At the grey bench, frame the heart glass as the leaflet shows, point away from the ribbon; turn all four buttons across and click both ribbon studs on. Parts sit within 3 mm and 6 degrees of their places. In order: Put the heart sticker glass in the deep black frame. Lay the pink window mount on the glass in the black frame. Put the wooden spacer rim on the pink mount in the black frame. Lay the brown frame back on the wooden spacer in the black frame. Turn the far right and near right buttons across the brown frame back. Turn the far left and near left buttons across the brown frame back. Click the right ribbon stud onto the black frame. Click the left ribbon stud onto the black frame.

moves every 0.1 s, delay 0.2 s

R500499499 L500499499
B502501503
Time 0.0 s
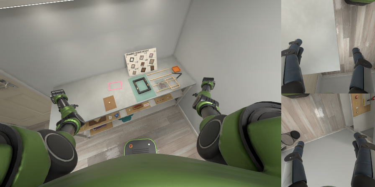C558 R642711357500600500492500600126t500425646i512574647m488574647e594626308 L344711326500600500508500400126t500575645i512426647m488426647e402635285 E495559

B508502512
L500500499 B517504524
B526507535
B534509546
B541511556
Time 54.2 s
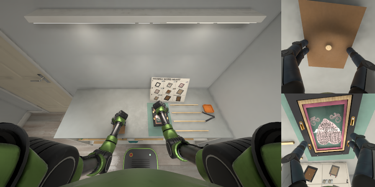C554 R555737354498600509400498495112t500435646i512564647m488563646e552655267 L444745328501600500400501499100t500559645i512441646m488441646e445657250 E500555

L523478524500486500500
L530484532500482500500
L535488538500479500500
L535490538500479500500
L529492531500482499500
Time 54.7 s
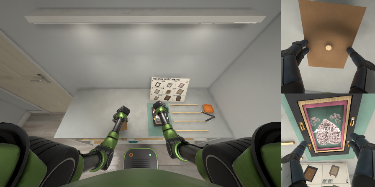C554 R555737354498600509400498495112t500435646i512564647m488563646e552655267 L452737337501600501402501483100t500559645i512441646m488441646e449655262 E500555

L521494521500487499500
L511496510
hold
hold
hold
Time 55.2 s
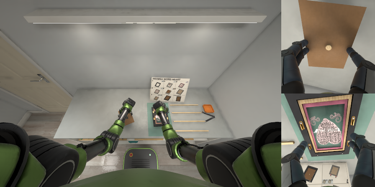C554 R555737353498600509400498495112t500435646i512564647m488563646e551655266 L461734347501600501407501462100t500559645i512441646m488441646e453652274 E500555

hold
B500499499
B500491491
B500477477
B500462462
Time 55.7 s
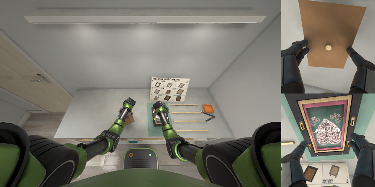C554 R555737354498600509400498495112t500435646i512564647m488563646e553655266 L462734348501600501407502462100t500559645i512441646m488441646e454652275 E500555

B500453453
L508498500 B499452452
B499459459
B500473473
B501488487
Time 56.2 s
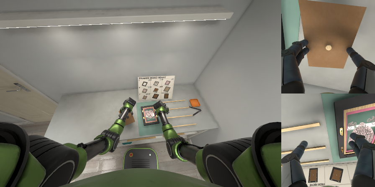C554 R555738353497600509400498495112t500435646i512564647m488563646e552655265 L461734347501600501407501462100t500559645i512441646m488441646e454652275 E500555

B502489487
B504477474
B507461459
B508453452
B508452453
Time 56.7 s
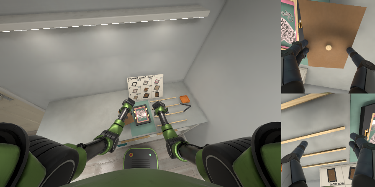C554 R559736354500600509400500495112t500435646i512564647m488563646e561654267 L465735348503600501407503462100t500559645i512441646m488441646e463652278 E500555

B507461461
B504477477
hold
hold
hold
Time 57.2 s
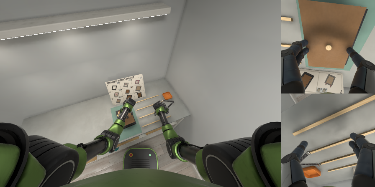C555 R550738352496600509400497495112t500435646i512564647m488563646e544655264 L457734346500600500407500462100t500558645i512441646m488441646e445652272 E500555

hold
hold
hold
hold
hold
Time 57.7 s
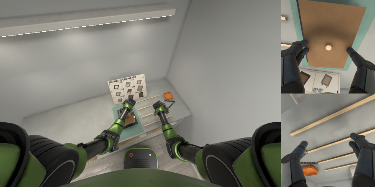C554 R556737354498600509400499495112t500435646i512564647m488563646e553654267 L463734348502600501407502462100t500558645i512441646m488441646e455652275 E500555

hold
hold
hold
hold
L501505500
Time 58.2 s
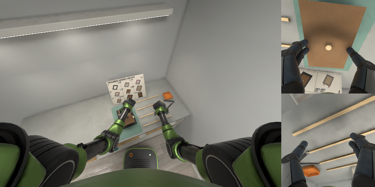C554 R555737354498600509400498495112t500435646i512564647m488563646e552655267 L462734348501600501407502462100t500558645i512441646m488441646e454652275 E500555

L501511500
L499515499500499500500
R499499498 L499513500
L498509499
L499504500
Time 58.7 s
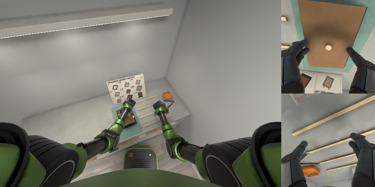C554 R555737353498600509400498495112t500435646i512564647m488563646e551655266 L461738348501600501408501462100t500558645i512441646m488441646e453651277 E500555

hold
hold
hold
L499502502501500500500
L497505505502500499500
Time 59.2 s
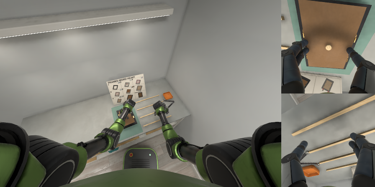C554 R555737353498600509400498495112t500435646i512564647m488563646e552655266 L461740348501600501408502462100t500558645i512441646m488441646e454651278 E500555

L496508507503500498500
L496510507504500498500
L498509505
L499508502
L500504499
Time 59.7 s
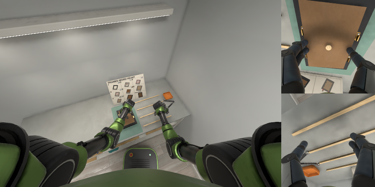C554 R555737353498600509400498495112t500435646i512564647m488563646e552655266 L460743351503600504408505462100t500558645i512441646m488441646e454650279 E500555

L499502497
L499500496
hold
L499500497500500501500
L500501498500500502500
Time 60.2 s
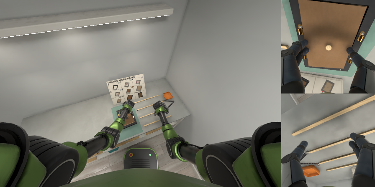C554 R555737353498600509400498495112t500435646i512564647m488563646e552655266 L460745350503600505408505462100t500558645i512441646m488441646e453650279 E500555

L500501499500500503500
L501500499
Lt500471500i500523501m500523501
Lt500491503i500508502m500508502
Lt500504501i500497500m500497500
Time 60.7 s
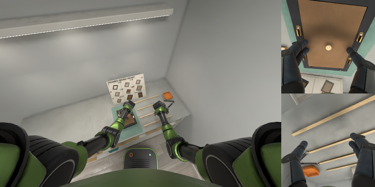C554 R555737353498600509400498495112t500435646i512564647m488563646e552655266 L460745350500600504408502462100t500558645i512441646m488441646e454650280 E500555

L500499499501500500500t500507500i500495500m500495500
Lt500508500i500494500m500494500
Lt500507499i500496500m500496500
Lt500507499i500499500m500499500
hold
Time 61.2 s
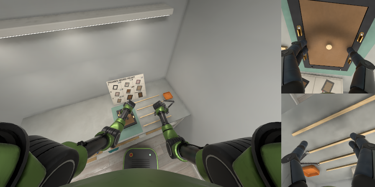C554 R555737353498600509400498495112t500435646i512564647m488563646e552655266 L460745350500600505408502462108t500562646i512436647m488436647e454650280 E500555

Lt500506499i500501500
Lt500502499
Lt500498500
hold
hold
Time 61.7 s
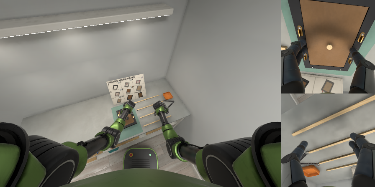C554 R555737353498600509400498495112t500435646i512564647m488563646e552655266 L460745350500600505408502462113t500567645i512436647m488436647e454650280 E500555

L500493499
L500486499500501500500
L501480500500503500500
L503479501500507500500t500496500i500504500m500504500
L505484502499512500500t500488500i500512500m500511500
L508490504499518500500t500488500i500512500m500511500
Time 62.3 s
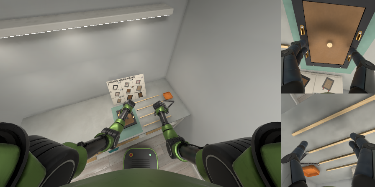C554 R555737353498600509400498495112t500435646i512564647m488563646e552655266 L460741350500600505407502464111t500565645i512437647m488436647e453651277 E500555

L510495505499521500500t500488500i500512500m500511500
L511497506500523500500t500488500i500512500m500511500
L512498506500524500500t500488500i500512500m500511500
L511499506500524501500t500499500i500501500m500500499
L512499506499524501500t500491500i500507500m500507500
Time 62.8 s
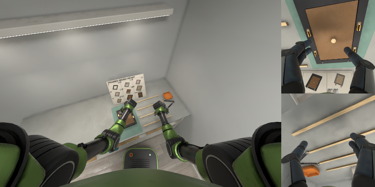C554 R555737353498600509400498495112t500435646i512564647m488563646e552655266 L464737353502600504401502490077t500548646i512454647m488452647e454652275 E500555

L511498506499524500500t500497500i500503500m500503500
L511498506499524500500t500496500i500504500m500505500
L511498506500524500500t500495500i500504500m500504500
L511498506500524500500t500485498i500511499m500511499
L512498506500524500500t500501500i500501500m500502500
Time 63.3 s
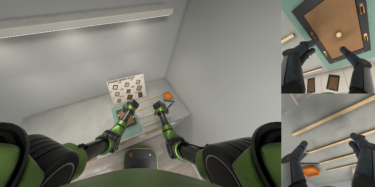C554 R555737353498600509400498495112t500435646i512564647m488563646e552655266 L469737356502600501403502526064t500541646i512460647m488458647e455652274 E500555

L511498506500523500500t500504500i500498500
L511498506500523500500
L511498506500524500500i500497500
L512498506500524501500
L512498506500524501500t500501500
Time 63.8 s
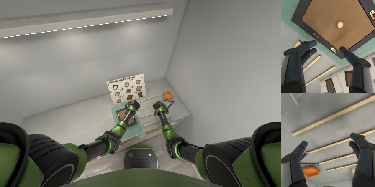C554 R555737353498600509400498495112t500435646i512564647m488563646e552655266 L474736359502600500418502557060t500539645i512462647m488462647e455652273 E500555

L511499506500523501500
L510503505500521500500
L508507504500518500500
L505512502500512500500
L503513501
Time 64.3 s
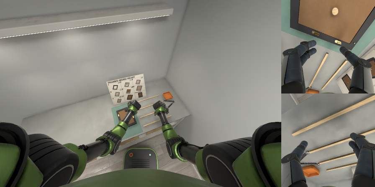C554 R555737353498600509400498495112t500435646i512564647m488563646e552655266 L479737361500600499442501581061t500540645i512461647m488461647e456652273 E500555

L501510500501502499500
L500505499501501499500
hold
hold
hold
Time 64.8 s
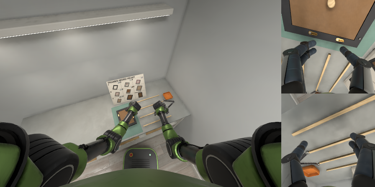C554 R555737353498600509400498495112t500435646i512564647m488563646e552655266 L480741362501600499449501586061t500540645i512461647m488461647e456652274 E500555

L500502499
L500506499
L500509499
L500509498
L497506498500501500500
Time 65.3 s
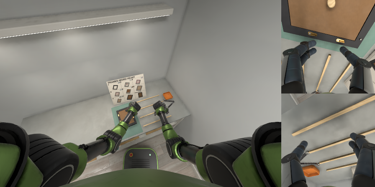C554 R555737353498600509400498495112t500435646i512564647m488563646e552655266 L480743362501600499449501586061t500540645i512461647m488461647e457652275 E500555

L494503497
L490501497
L489500496
L489499495
L490499493
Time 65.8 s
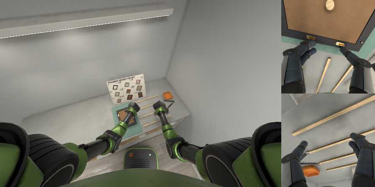C554 R555737353498600509400498495112t500435646i512564647m488563646e552655266 L478744361501600499450501586062t500540645i512461647m488461647e456652274 E500555

L491499491
L492500489
L494500488
L497499489
L498495492
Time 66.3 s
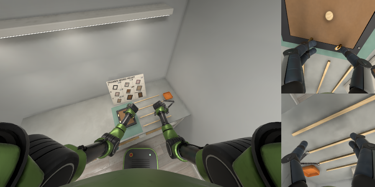C554 R555737353498600509400498495112t500435646i512564647m488563646e552655266 L474744358501600499450501586062t500541645i512462647m488461647e453653269 E500555

L496490495i500498500
L484489494500503500500t500499500
L469491490500507500500i500499500
L454496484500511500500
L445498481500513500500
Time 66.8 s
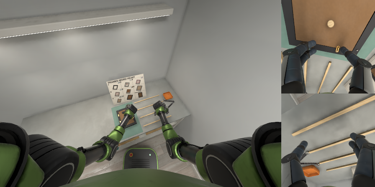C554 R555737353498600509400498495112t500435646i512564647m488563646e551655266 L469741355501600499453501588062t500540645i512461647m488461647e450655264 E500555

L440500479500513500500
L440500479501513500500
L444502481501513500500
L451504483501512501500
L467507488500508501500
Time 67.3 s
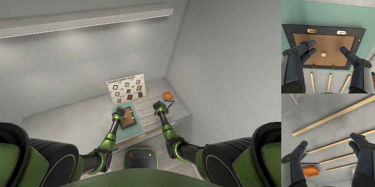C554 R555737354498600509400498495112t500435646i512564647m488563646e552655267 L446741348501600499470502595062t500540645i512461647m488461647e445657250 E500555

L483509494
L497508499
L504504502
L508501503
L510499504
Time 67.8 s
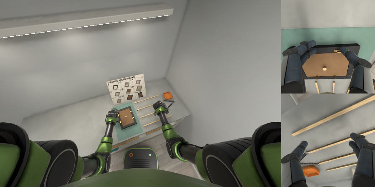C554 R555737354498600509400498495112t500435646i512564647m488563646e552655267 L438744345501600499477501597062t500540645i512461647m488461647e444657248 E500555

L511499503
L512499502
L512499500
L512499498
L510500495
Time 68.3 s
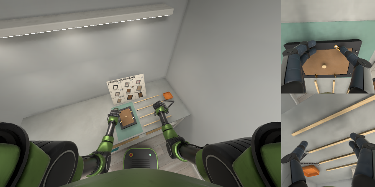C554 R555737354498600509400498495112t500435646i512564647m488563646e552655267 L442744347500600499477501597062t500540645i512461647m488461647e445657250 E500555

L509499493
L506496494
L503492497m500498500
L501490499
L500490500m500499500
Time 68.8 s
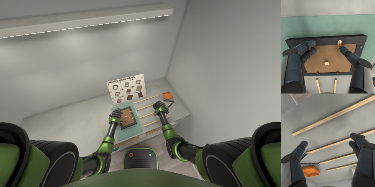C554 R555737354498600509400498495112t500435646i512564647m488563646e552655267 L445743345500600499477501597062t500540645i512461647m488461647e444657248 E500555

L500492500
hold
L500498500
hold
hold
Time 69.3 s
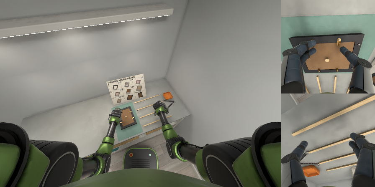C554 R555737354498600509400498495112t500435646i512564647m488563646e552655267 L445741345500600499477501597062t500540645i512461647m488461646e444657247 E500555

Lt500502501i500499501m500499501
Lt500510502i500490502m500490502
Lt500521502i500478502m500478502
Lt500526501i500474501m500475501
Lt500524498i500475498m500475498
Lt500516497
Lt500508498i500492498
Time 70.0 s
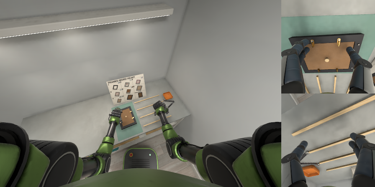C554 R555737354498600509400498495112t500435646i512564647m488563646e552655267 L445741345500600499477501597115t500567647i512434649m488435649e444657247 E500555

hold
hold
R500497493 L507499501500498500500t500491500i500508500m500508500
R500495486 L516499504500495500500t500488500i500512500m500511500
R499491471 L532499510500490500500t500489500m500511500
R499487458 L547499514500485500500t500489499i500510499m500510499
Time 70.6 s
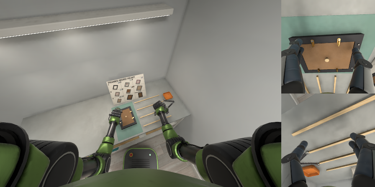C554 R555737353498600509400498495112t500435646i512564647m488563646e552655265 L446741346500600499476501597122t500570646i512431647m488431647e445657248 E500555

R499483446500499500500 L559498518500481500500t500489500i500510500m500510500
R500481441 L565497519500478500500t500489500i500511500m500511500
R500481441 L565497520499478500500t500488500i500511500m500511500
R500483445 L561498519499479500500t500488496i500511498m500511498
R499487457 L548498515499484500500t500488493i500511494m500511494
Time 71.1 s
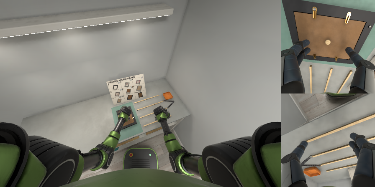C554 R555731334498600509400499494112t500435646i512564647m488563646e556657243 L468740352500600498453502588088t500553646i512448647m488448647e450655263 E500555

R499491470 L534499510500489500500t500487485i500512488m500512488
R499495484 L518499505500494500500t500488487i500512486m500512486
Lt500489491i500511489m500511489
Lt500490496i500511494m500510494
Lt500500499i500499500m500499500
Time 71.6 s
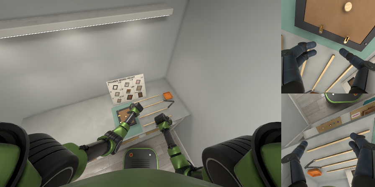C554 R554726320498600509400498494112t500435646i512564647m488563646e559655231 L484740358500600498437502578048t500533631i512467634m488467634e458652274 E500555

Lt500490495i500507497m500507497
Lt500498499i500501499m500501499
R500499499 Lt500490496i500508497m500508497
Lt500501502i500500501m500500501 B501497498
Lt500494498i500506499m500506499 B505486492
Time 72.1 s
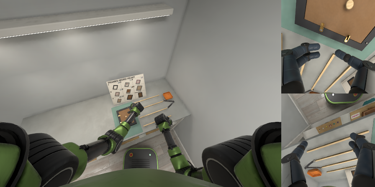C554 R554726319498600509400498494112t500435646i512564647m488563646e559655231 L484740358500600498437502577031t500523627i512475629m488475629e458652274 E500555

Lt500503503i500500502m500500502 B511471483
Li500500501m500500501 B516458474
B519451469
B519449469
B517455473
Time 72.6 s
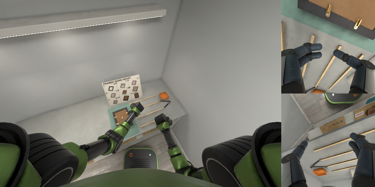C554 R556726320498600509400499494112t500435646i512564647m488563646e565655232 L487740359501600498437502577028t500523629i512478630m488477630e465652277 E500555

B512468480
B506484489
B504490493
B509484489
B517469480
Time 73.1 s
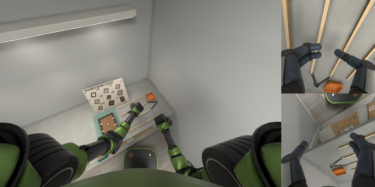C554 R551727318497600509400498494112t500435646i512564647m488563646e556655229 L481740357500600498437502577029t500524630i512477630m488477630e454652272 E500555

B523457472
B525451468
B525453470
B520461475
B513476484
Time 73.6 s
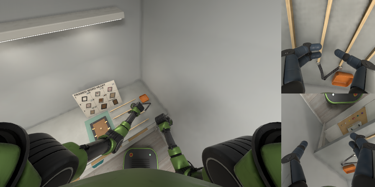C554 R555727319498600509400498494112t500435646i512564647m488563646e561655231 L485740358500600498437502577029t500524630i512477630m488477630e462651276 E500555

hold
hold
hold
hold
hold
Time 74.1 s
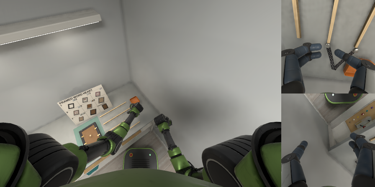C554 R553726319498600509400499494112t500435646i512564647m488563646e559655231 L483740357501600498437502577029t500524630i512477630m488477630e458652274 E500555

hold
hold
hold
hold
hold
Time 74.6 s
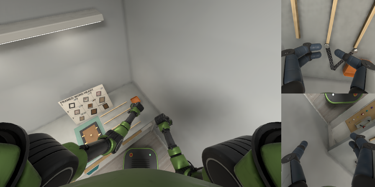C554 R554727319497600509400498494112t500435646i512564647m488563646e557655230 L484740358500600498437502577029t500524630i512477630m488477630e457652273 E500555

hold
hold
L503504501
L505508502501499500500
L508516505502497500500
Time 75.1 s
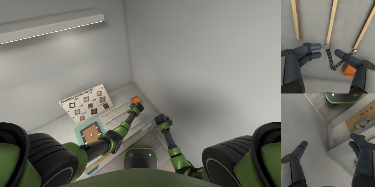C554 R554726319498600509400498494112t500435646i512564647m488563646e559655231 L485740358500600498437502577029t500524630i512477630m488477630e459652275 E500555

L510521507502496500500
L509520506
L506514503501498500500
L503507501
hold
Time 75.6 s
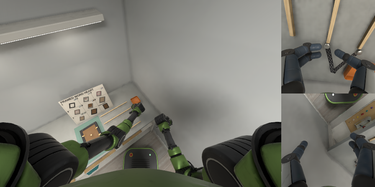C554 R554726319498600509400498494112t500435646i512564647m488563646e559655231 L488747360500600499434501575029t500524630i512477630m488477630e464648282 E500555

hold
L499500498
hold
hold
hold
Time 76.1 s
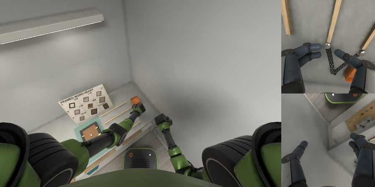C554 R554726319498600509400498494112t500435646i512564647m488563646e559655231 L488749361500600500433500575029t500524630i512477630m488477630e464647283 E500555

L500503498500501500500
L501508497500502500500
L501512497
L501512498
L500511499
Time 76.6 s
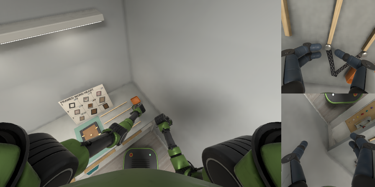C554 R554726319498600509400498494112t500435646i512564647m488563646e559655231 L488751360500600500435500576029t500524630i512477630m488477630e465647284 E500555

L500510499
L500507499
hold
L499503498500501500500t500497501i500504500m500504500
Li500505500m500505500
